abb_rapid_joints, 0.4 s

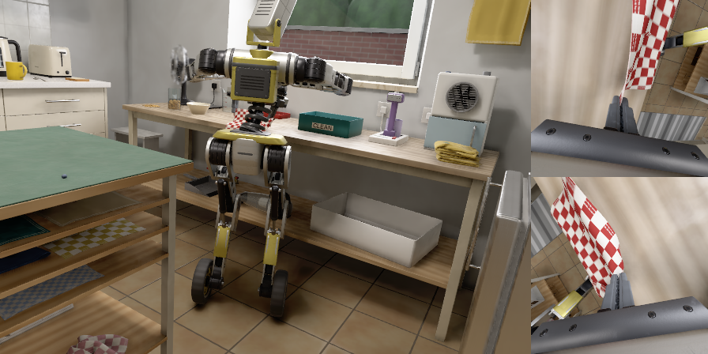R joints 77 30 -87 113 75 -74 36, 386 -11 842, 9 29 -95, 74 -66 -13, 2. L joints 75 33 -74 73 -96 104 106, 492 206 846, -23 -1 -97, -89 39 21, 2. Torso joints 346. Base. Camera -1658 -289 1121, 95 13 -28, 16 -98 8
T_ROB_R: MoveAbsJ [76.6,30.1,-86.8,112.9,75.1,-73.8,35.5], vmax, fine, tool0;
T_ROB_R: g_MoveTo 2.4;
T_ROB_L: MoveAbsJ [74.6,33.1,-73.7,73.4,-95.9,103.8,106.1], vmax, fine, tool0;
T_ROB_L: g_MoveTo 1.9;
Set_torso [346.2];
Set_base [0.0,0.0,0.0];

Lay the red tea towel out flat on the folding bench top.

T_ROB_R: MoveAbsJ [77.9,26.2,-87.3,103.3,78.9,-78.8,35.0], vmax, fine, tool0;
T_ROB_R: g_MoveTo 3.1;
T_ROB_L: MoveAbsJ [75.7,26.6,-75.4,62.8,-98.4,102.3,101.6], vmax, fine, tool0;
T_ROB_L: g_MoveTo 0.0;
Set_base [-0.1,-0.1,0.0];
